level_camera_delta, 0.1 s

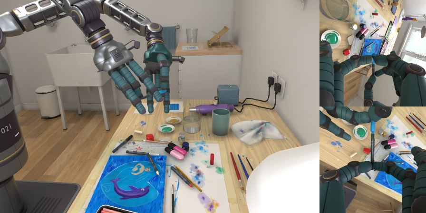R -104 331 878, 43 90 -4, 45 -25 -86, 2, tips 0 -17 208, 37 123 233, 0 13 211, -37 124 233. L 0 322 937, 10 56 -82, 18 -82 -54, 3, tips 0 19 209, 37 -135 229, 0 -12 211, -37 -124 232. Camera 514, -2 38 92, 100 4 0

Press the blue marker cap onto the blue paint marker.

R500500500500500500499t500505497i500500500m500491495r500499500 L488501494500500500497t500487492i500493495m500519489r500499500
